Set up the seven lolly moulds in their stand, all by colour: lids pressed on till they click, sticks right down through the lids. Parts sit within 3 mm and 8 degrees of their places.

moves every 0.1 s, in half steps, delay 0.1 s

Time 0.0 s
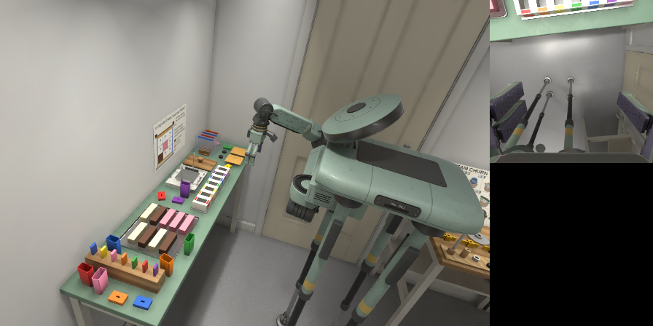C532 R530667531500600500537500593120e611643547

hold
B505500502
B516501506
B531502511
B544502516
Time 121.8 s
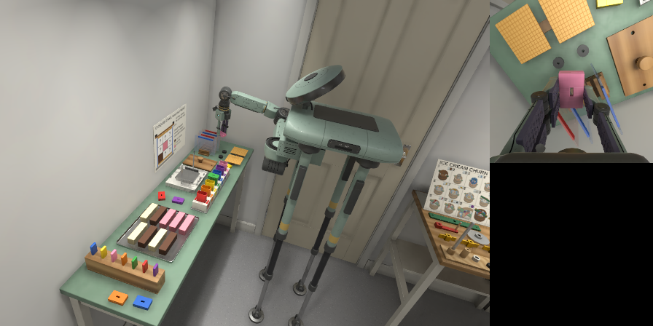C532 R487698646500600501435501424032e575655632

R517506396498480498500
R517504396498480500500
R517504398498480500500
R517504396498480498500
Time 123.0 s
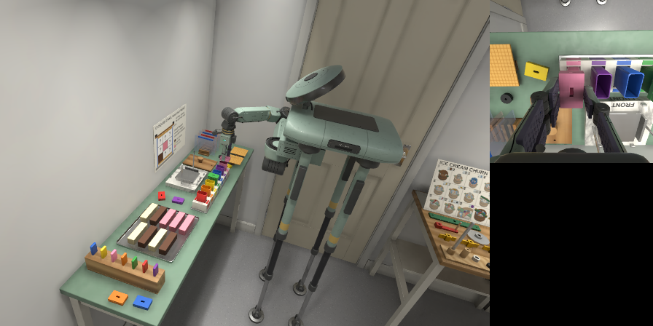C532 R497705588500600500473501404032e575654632

hold
hold
R492506501
R486512504
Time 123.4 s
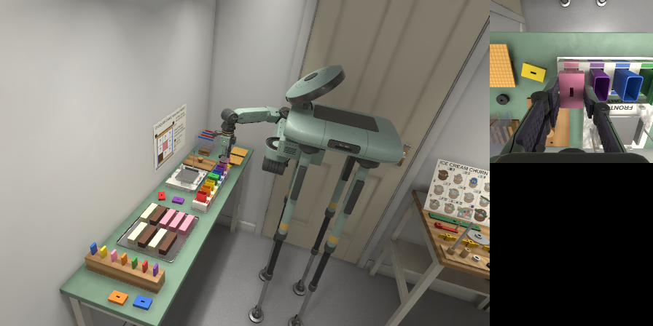C532 R497706587500600500474500404032e574654632

R490518503
R496520501
R500520500
R500522500
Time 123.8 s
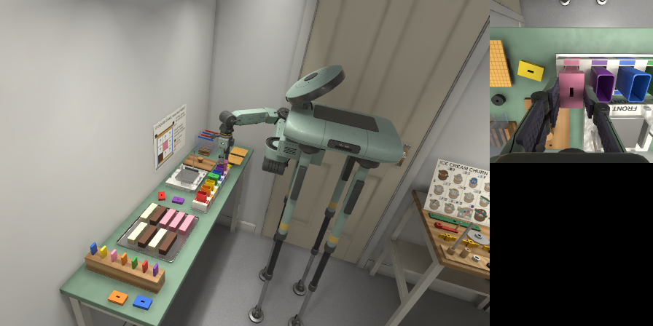C532 R495710588501600500474500404032e573655633

R500520500e499516504
R498526500
R498526500
hold
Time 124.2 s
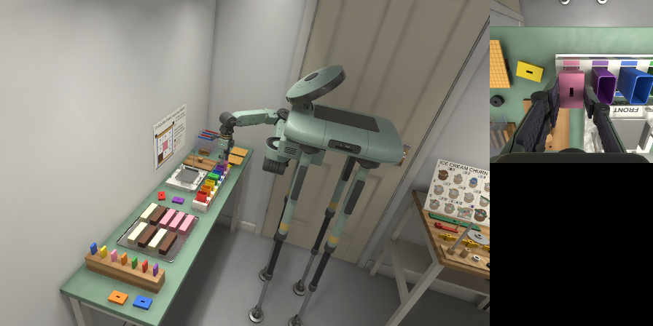C532 R495711588500600500473500404032e572657633

hold
R500514500
R500504500500500500510
R500500500500500500506
hold
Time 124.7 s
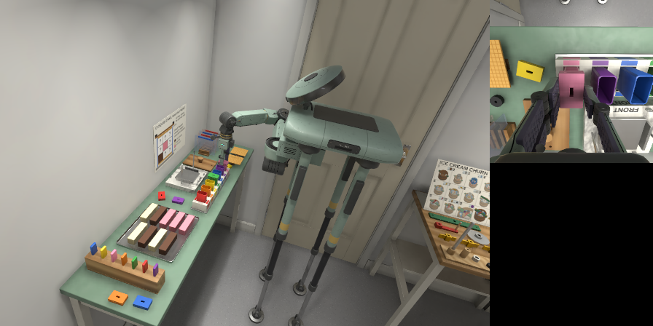C532 R495711588500600500473500404032e573657633

hold
hold
hold
hold
hold
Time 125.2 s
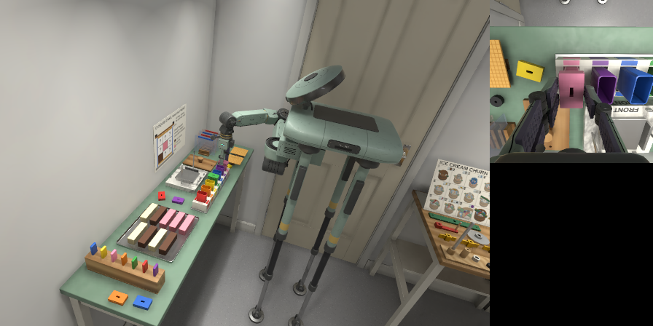C532 R495711588500600500473500404039e573657633

R500498500
R500486500
R498472500500496500507
R500462502500486500500
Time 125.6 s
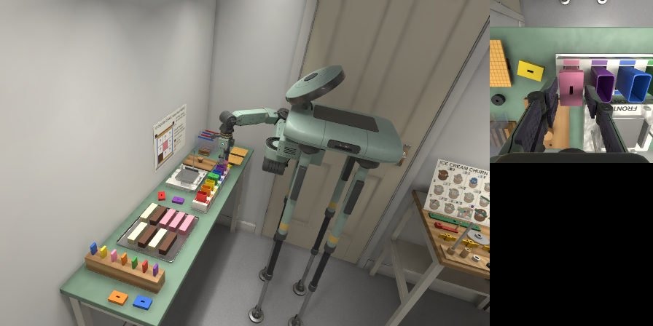C532 R495709588500600500474500403039e573656633

R503460504500474500500
R501462508500466500500
R503470510500464500500
R506480515500464500500e512500498
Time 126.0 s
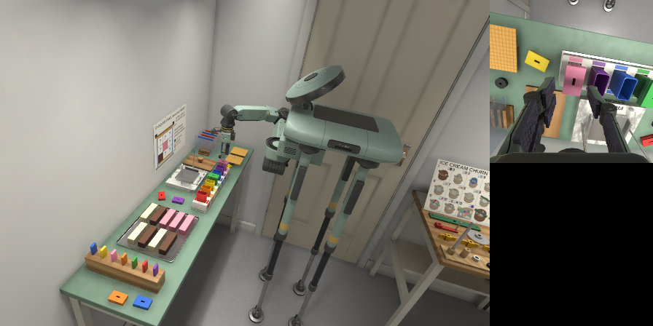C532 R495701589500600500494500400046e573655633

R507488519500464498500e517486493
R508498525500464498500e524496496
R510508529500464500500e528504496
R513518532500464500500e534506495
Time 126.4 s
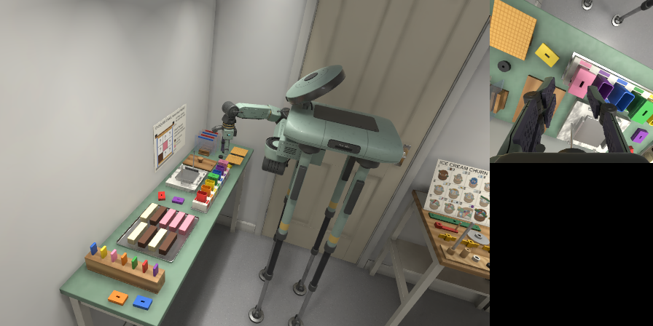C532 R497699593500600500521500402046e576655632

R513524534500464500500e532512495
R511532535500464500500e532514495
R511536535500464500500e532514495
R513538532502466500500e528522498
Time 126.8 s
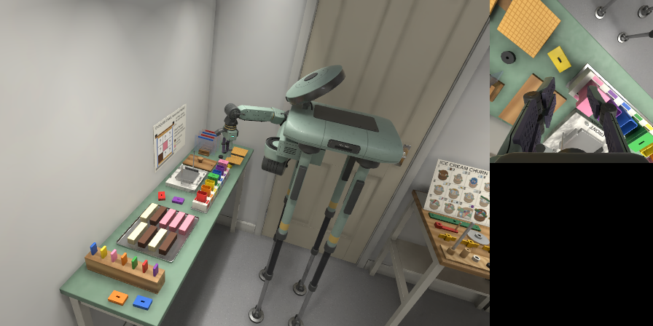C532 R499705601500600500547500412046e583657631

R513542530502464500500e522534501
R510544525500464500500
R507544519500464500500
R506548513500466500500
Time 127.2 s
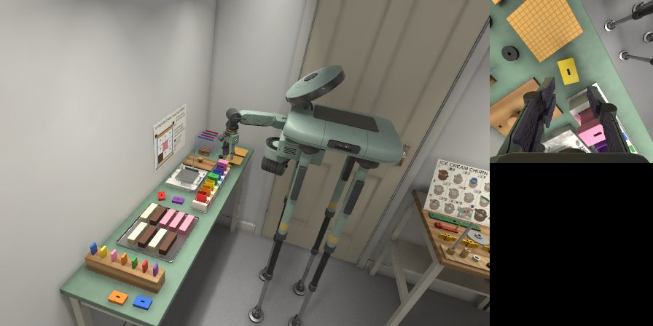C532 R502714607500600500568500427046e588664631

R503546510500468500500
R501534506500476500500
R500522502500484500500
hold
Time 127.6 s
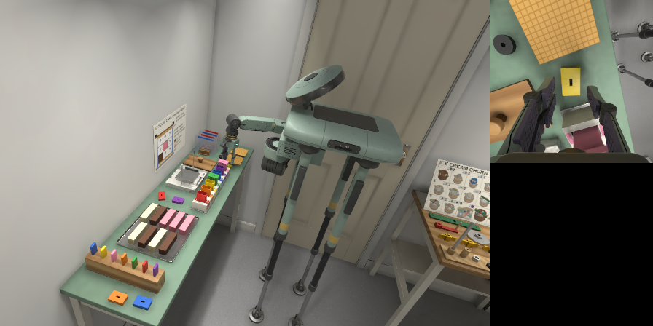C532 R502722609500600499582499443046e589671631

R500504500
R500500500
hold
R500500500
R500508500
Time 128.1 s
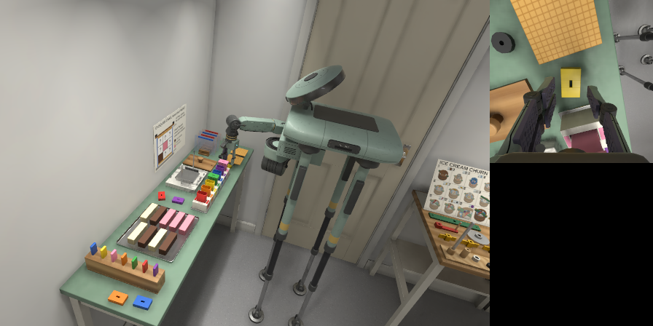C532 R503723609500600500583500444046e589672631

R498518500
R498530500
R500536500
R500532500
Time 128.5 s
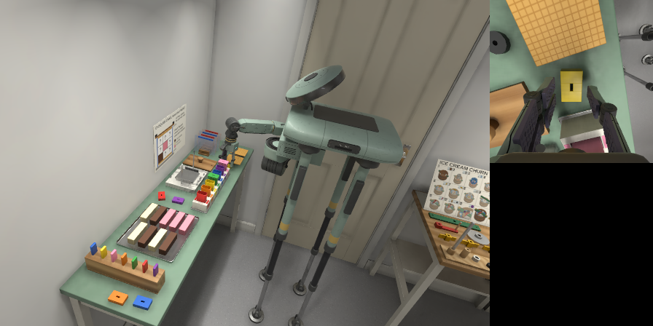C532 R502728609500600499583499444046e589674632

R500522500
R500512500
hold
hold
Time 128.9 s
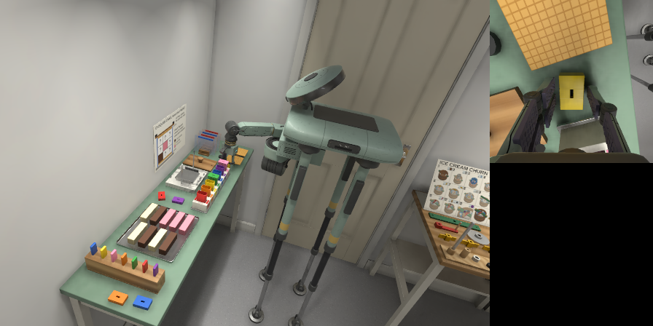C532 R502732609500600500583499444046e589677632

R500500500500500500460
R500500500500500500460
R500500500500500500460
R500500500500500500460
hold
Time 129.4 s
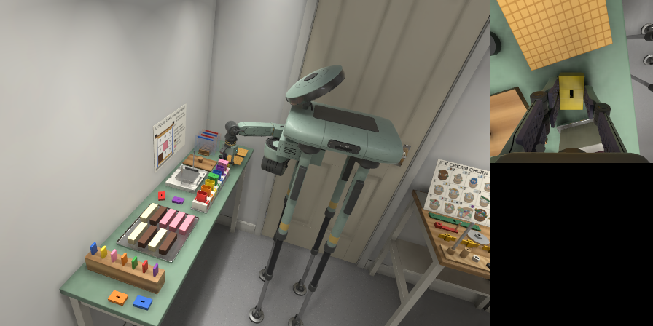C532 R502732609500600500583500444033e590677632

hold
hold
hold
R500496500
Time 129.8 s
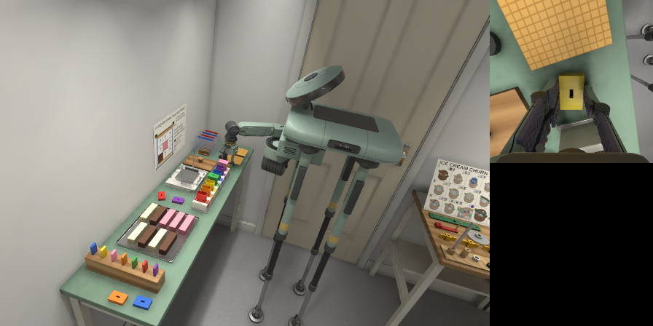C532 R502732609500600500583500444033e589677632

R500484500
R500466500
R500442500500494500500
R500424498500488500500
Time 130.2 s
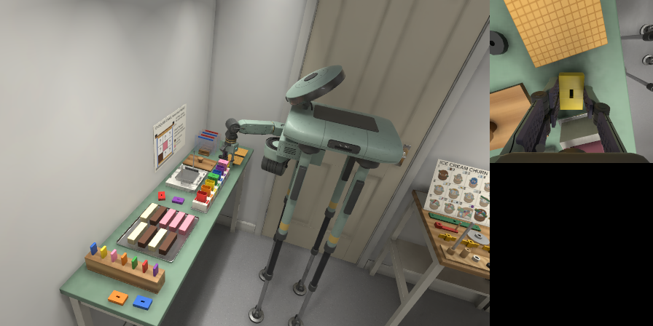C532 R502727609500600500583500445032e589675631

R497424490500478500500
R493434481500468500500e484452498
R492448471500464500500e483440495
R488452463500464500500
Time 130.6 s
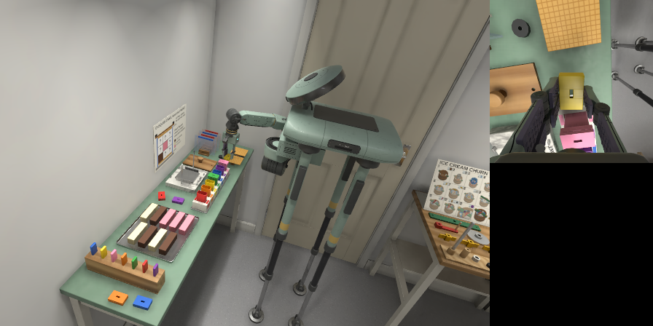C532 R501711606500600500592500462032e588666631

R485460456500464500500
R484464450500462500500
R483468444498464498500
R481472440498464498500
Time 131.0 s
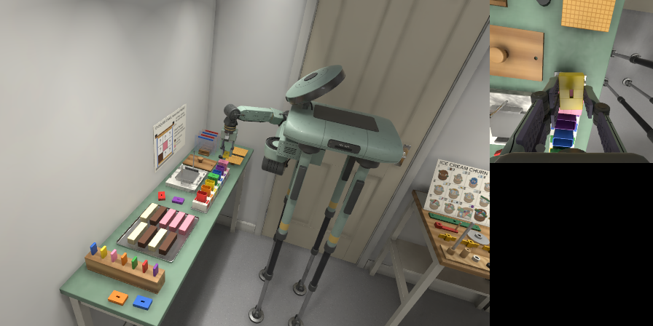C532 R498703596500600501599500489032e581658632

R478474437500464500500
R478476433500464500500
R477476431498464500500
R478478433498464500500
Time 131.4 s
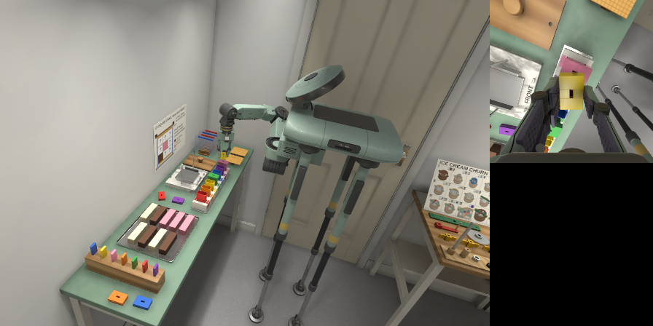C532 R494697581500600501599500516032e567654633

R477478431498464500500
R479478428500464500500
R477478431500462500500e427474485
R477480431498462500500
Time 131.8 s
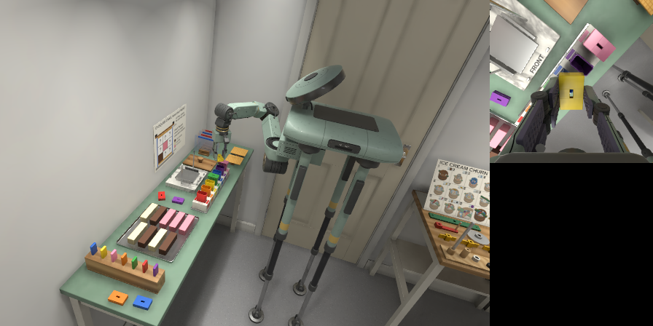C532 R489692566500600501591499542032e551650632

R480486436498464500500
R481490440500464500500
R483498444500464500500
R484506450498462500500
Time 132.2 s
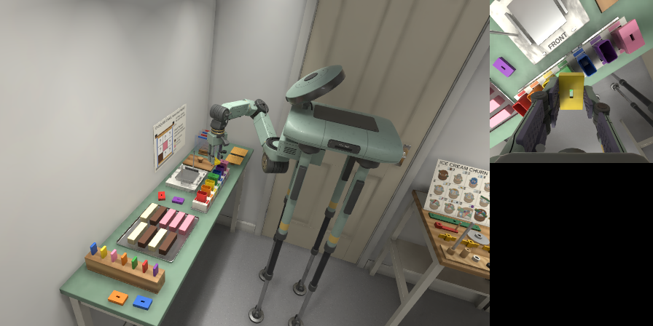C532 R485689553500600501575499566032e535646627

R485514458498462500500
R488522461500464500500
R491532469500466502500
R492540475498464502500
